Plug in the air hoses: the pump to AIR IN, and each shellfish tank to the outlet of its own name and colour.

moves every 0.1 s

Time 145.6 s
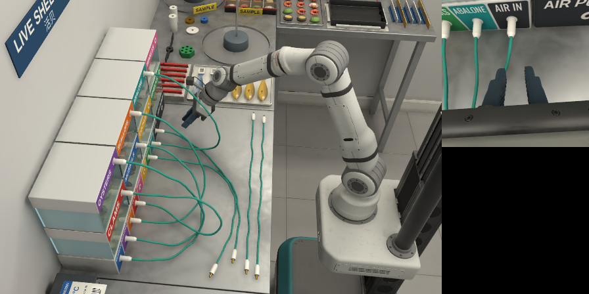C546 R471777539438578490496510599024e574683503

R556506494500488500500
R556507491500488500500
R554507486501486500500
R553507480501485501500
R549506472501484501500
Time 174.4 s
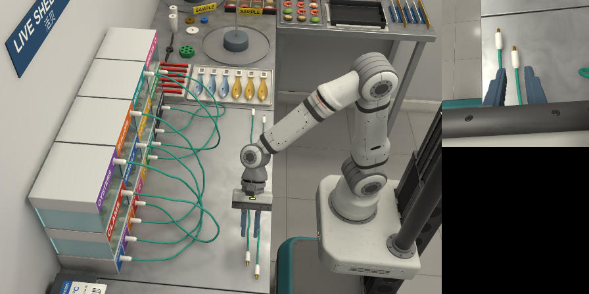C546 R521779423494577436400500509024e594673475

R500513479
hold
R500500500
hold
hold
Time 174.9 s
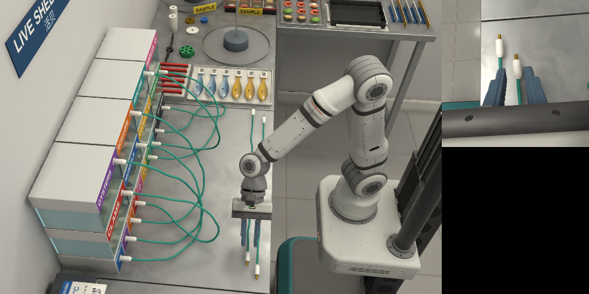C546 R521781419495577436400500508024e591674473

hold
R498505495
R498512490
R498516489
R499516492
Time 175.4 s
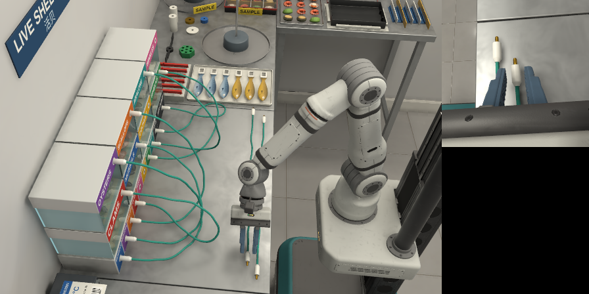C546 R520786416495577436400500508024e587675471

R499515495
R499513498500499500500
R500508500
R500503500
R501501500
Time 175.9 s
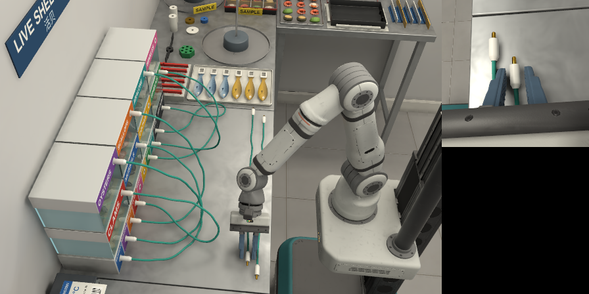C546 R520791415495577436400500507024e582677469

hold
R500500500
R500500500500500500477
hold
hold
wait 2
